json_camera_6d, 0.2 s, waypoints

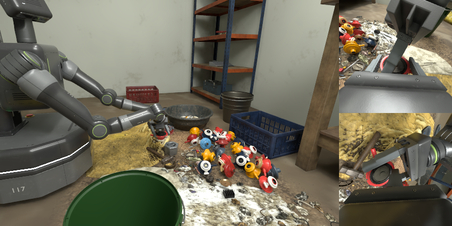R -46 96 1135, 9 50 86, -6 -86 50, 0. L -46 124 1104, 34 65 -68, -92 7 -39, 76. Camera 625, 1 -95 -31
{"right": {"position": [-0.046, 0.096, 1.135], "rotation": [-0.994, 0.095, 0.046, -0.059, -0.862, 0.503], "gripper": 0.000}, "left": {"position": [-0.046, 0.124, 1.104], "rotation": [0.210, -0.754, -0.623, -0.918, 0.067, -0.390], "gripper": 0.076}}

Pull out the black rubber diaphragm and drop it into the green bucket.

{"right": {"position": [-0.045, 0.100, 1.131], "rotation": [-0.995, 0.092, 0.043, -0.056, -0.854, 0.518], "gripper": 0.000}, "left": {"position": [-0.045, 0.122, 1.106], "rotation": [0.210, -0.751, -0.626, -0.918, 0.069, -0.391], "gripper": 0.066}}
